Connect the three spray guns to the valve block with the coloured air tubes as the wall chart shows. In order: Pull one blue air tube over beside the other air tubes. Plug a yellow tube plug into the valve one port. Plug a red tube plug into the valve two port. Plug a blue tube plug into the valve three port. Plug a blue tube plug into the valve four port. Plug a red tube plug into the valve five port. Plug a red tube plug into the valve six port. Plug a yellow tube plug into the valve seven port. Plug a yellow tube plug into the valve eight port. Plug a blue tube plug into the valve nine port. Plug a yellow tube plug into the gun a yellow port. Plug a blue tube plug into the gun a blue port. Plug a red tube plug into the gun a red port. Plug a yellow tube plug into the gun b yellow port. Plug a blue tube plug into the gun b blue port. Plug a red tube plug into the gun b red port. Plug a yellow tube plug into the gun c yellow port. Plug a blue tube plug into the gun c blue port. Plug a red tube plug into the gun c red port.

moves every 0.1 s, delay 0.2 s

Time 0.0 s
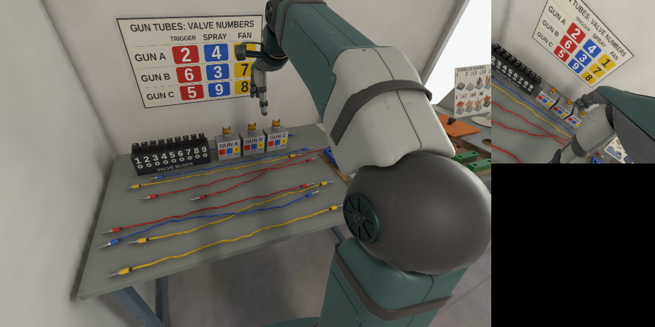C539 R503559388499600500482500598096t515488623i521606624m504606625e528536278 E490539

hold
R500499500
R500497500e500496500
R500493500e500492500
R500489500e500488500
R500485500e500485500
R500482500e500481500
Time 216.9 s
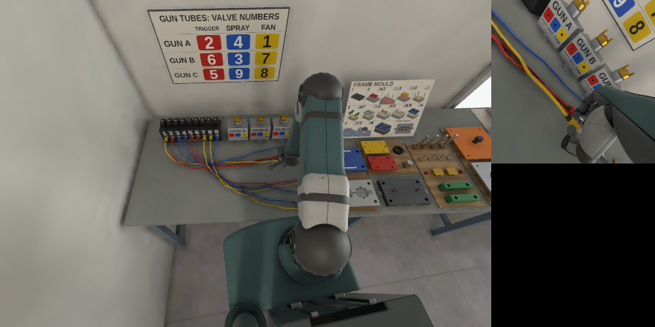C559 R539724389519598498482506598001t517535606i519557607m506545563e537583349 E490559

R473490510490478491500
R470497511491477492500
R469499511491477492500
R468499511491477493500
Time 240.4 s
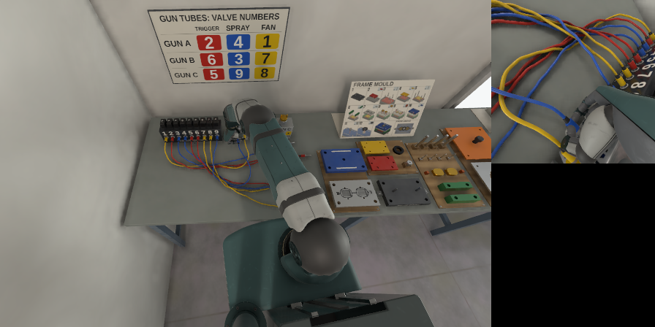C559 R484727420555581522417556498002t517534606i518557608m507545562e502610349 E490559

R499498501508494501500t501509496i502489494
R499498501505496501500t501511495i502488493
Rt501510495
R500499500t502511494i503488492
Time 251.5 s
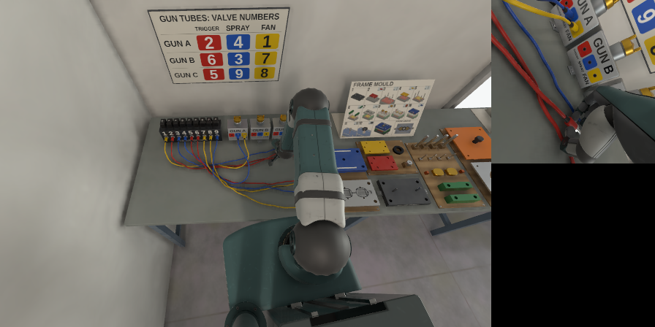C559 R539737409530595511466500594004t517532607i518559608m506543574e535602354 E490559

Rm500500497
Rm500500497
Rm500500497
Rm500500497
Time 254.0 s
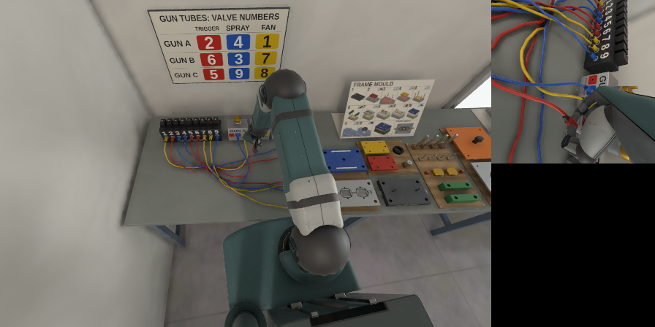C559 R503718409548586516420535549001t517535606i518557609m507545563e511585347 E490559

R453500499494478493500
R453501500494479493500
R460507504495481494500
R476517512496486495500
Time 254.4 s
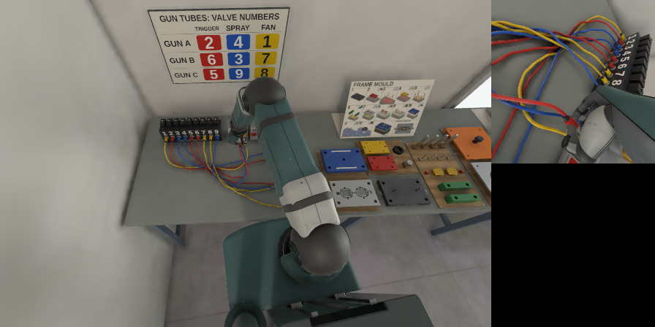C559 R484718409550583525414547518001t517535606i518557609m507545563e500590345 E490559

R491523516497492496500
R500520515498497498500
R503513510
R503506505500500500500
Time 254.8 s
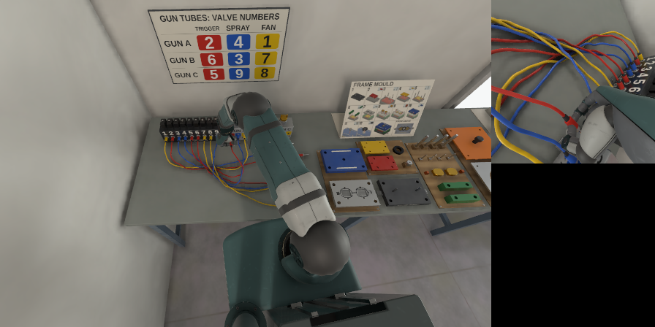C559 R475725414551581529416553500001t517535606i518557609m507545563e497603347 E490559

hold
R500500500
hold
hold
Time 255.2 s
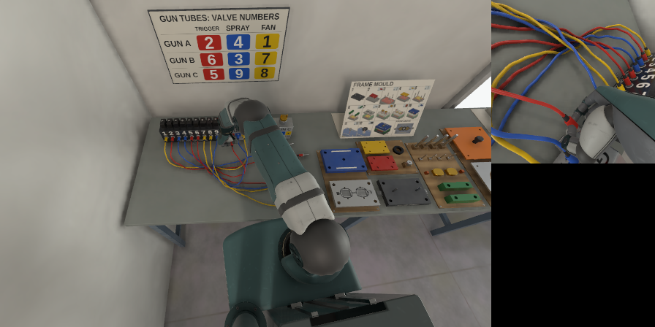C559 R476727416552581528416554499001t517535606i518557609m507545563e497606347 E490559

R500499502499504501500
R500499505498507501500
R500499507498507501500
R500499508499506501500t500514493i503484490
R500499509
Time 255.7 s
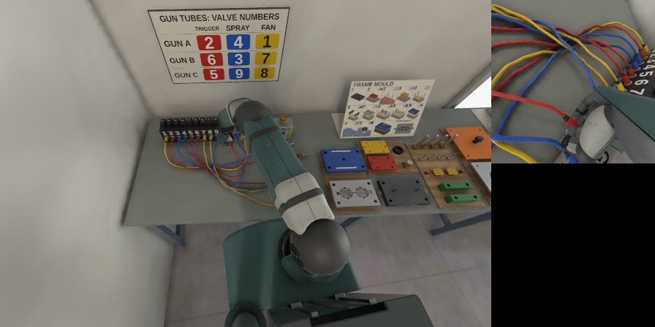C559 R476727417552582524415553504001t517535606i518557609m507545563e498608348 E490559

R500500509
R499500507
hold
R500499504
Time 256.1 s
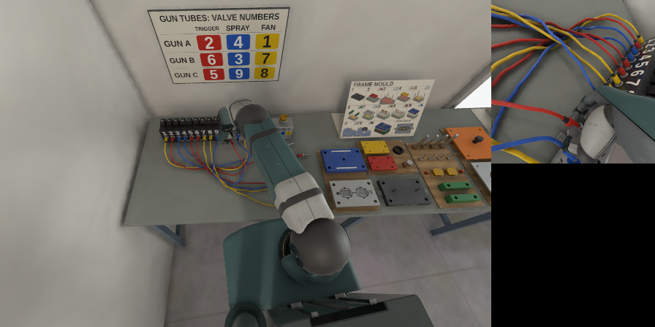C559 R476727420553582521415553507001t515535605i520557609m507545563e498611348 E490559

R500499504
R500499503
R499499500
R500499497
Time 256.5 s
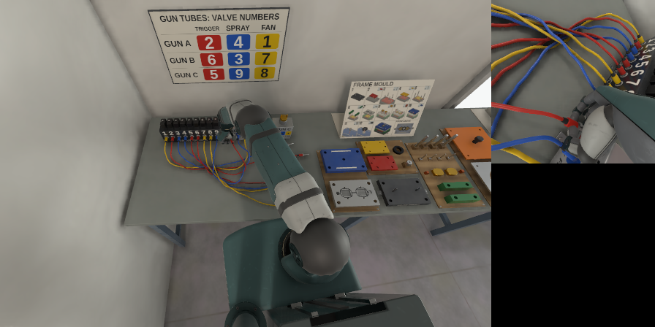C559 R476727420553582521415553507001t515535605i520557609m507545563e498611348 E490559

R500500494
R500500492
R499499493t505513493i502485490
hold
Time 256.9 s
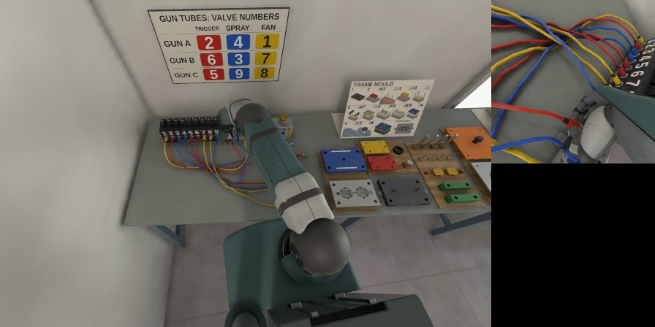C559 R476727418553582522415553507001t514535605i520557609m507545563e498608348 E490559

R500500500
hold
hold
R501500500499504501500
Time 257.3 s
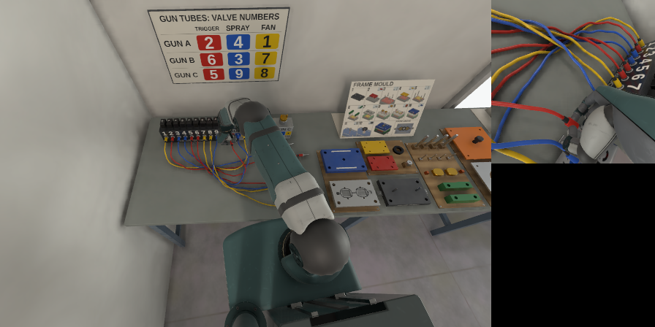C559 R476727417553582522415553507001t516535605i518557609m507545563e498607348 E490559

R501500501499508502500
R502501503500509502500
R502501504500508502500
R501500507500506501500
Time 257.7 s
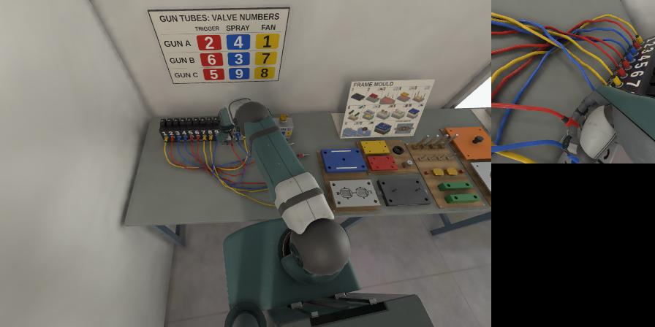C559 R476727417553583517415551512001t516535605i518557609m507545563e498608348 E490559

R500500508
R500500506
hold
hold
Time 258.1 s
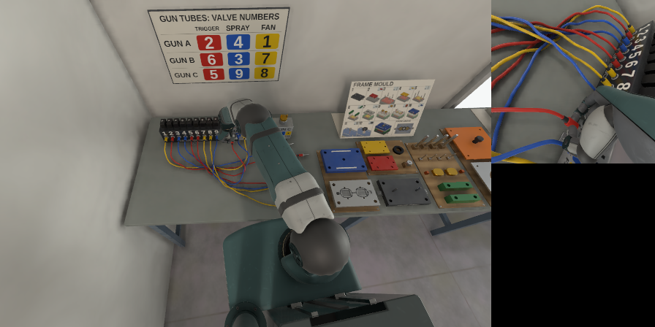C559 R476727419553584514415550518001t516535605i518557609m507545563e499611348 E490559

hold
R500500502
R500500503
hold
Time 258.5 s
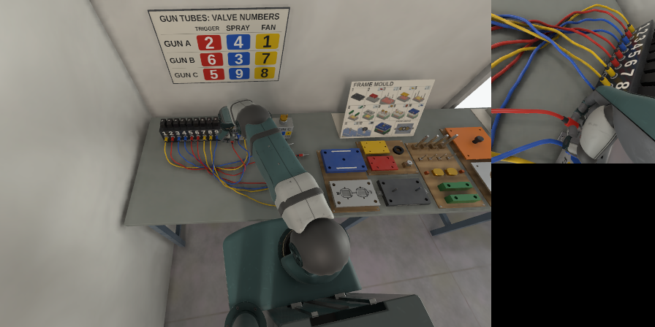C559 R476727420553584514415550518001t515535605i518557609m507545563e499611348 E490559

hold
hold
R500499501501495499500
R500499501503490499500
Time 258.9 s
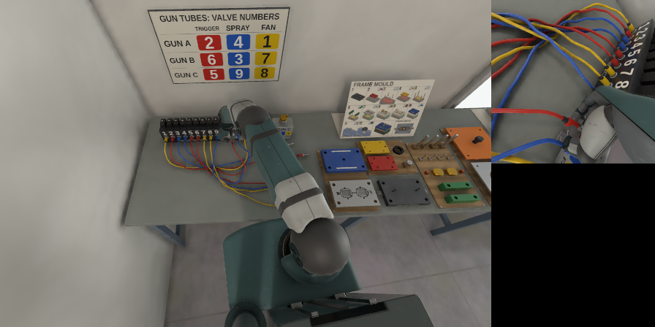C559 R476727421553584514415550518001t516535605i518557609m507545563e499612348 E490559

R500500500504487498500
R500500499504487498500
R499499499504487498500
R498499500504487498500
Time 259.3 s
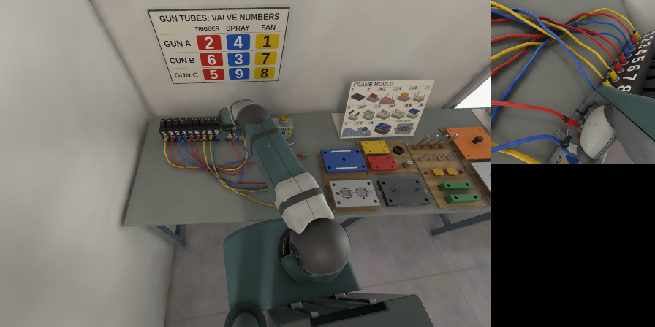C559 R476727421552582525415552508001t516535605i518557609m507545563e498609348 E490559

R499499500503492499500
hold
hold
R499499500
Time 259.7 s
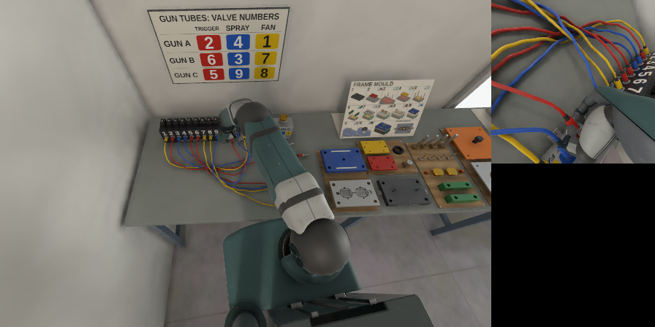C559 R476727421549579536415553498001t517535606i518557609m507545563e498607348 E490559

hold
Rt502520488i505479484
Rt503527481i507474477
R500500501t503527480i507473476
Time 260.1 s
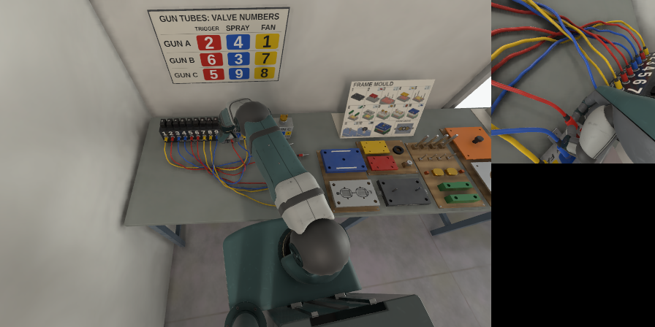C559 R476727421549579535415553499001t517534606i518557609m507545563e498607348 E490559

R499499503t504528480
R499499505t504528480
R499499506
R500499508
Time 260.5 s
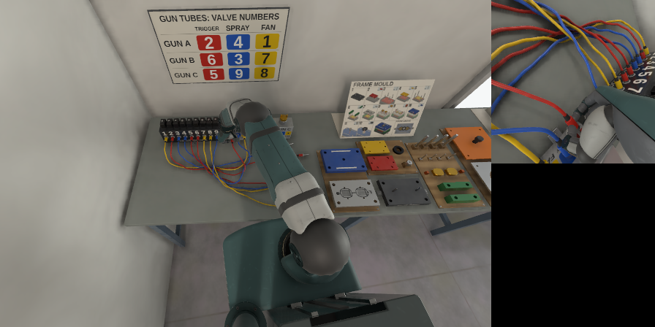C559 R476727422550579535415553499001t517535606i518557609m507545563e498608348 E490559

R501499511
R501498514501500500500
R502499515
R502499516
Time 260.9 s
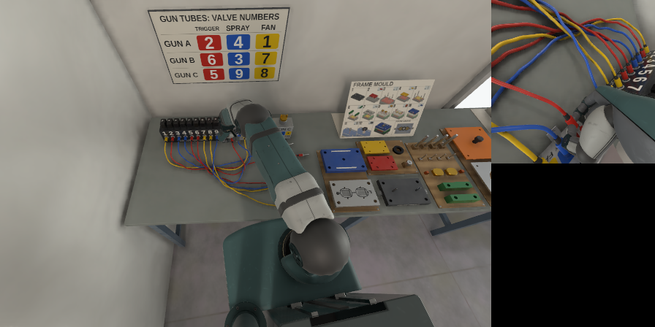C559 R476727425550579535416554498000t518536605i519557609m507545563e499611349 E490559

R501498517501500500500
R501498517t503526482i506473478
hold
R502498509
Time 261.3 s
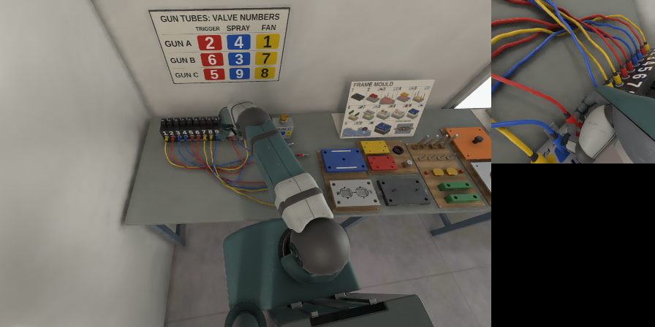C559 R476727428550579536416554498000t519536604i519557608m507545563e499614349 E490559

hold
hold
R501498504t501516492i503483490
R499498500t500502499i500497499
